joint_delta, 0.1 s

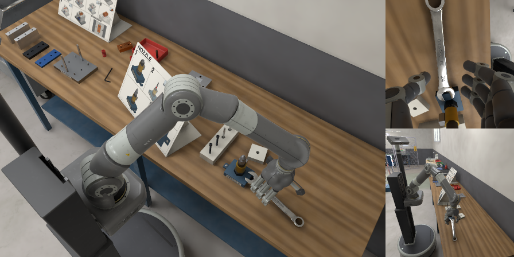R joints 26 39 -25 90 -1 71 115, 484 -396 88, -5 7 -100, -98 19 6, 64, tips 0 -52 176, 30 35 178, 0 36 179, -30 36 179. Torso joints 755. Base. Camera -120 -546 1237, 43 39 -81, 68 -73 1

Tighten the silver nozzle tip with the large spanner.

R540534529455489506451484t500512500i500495500m500494500r500494500 B500500500
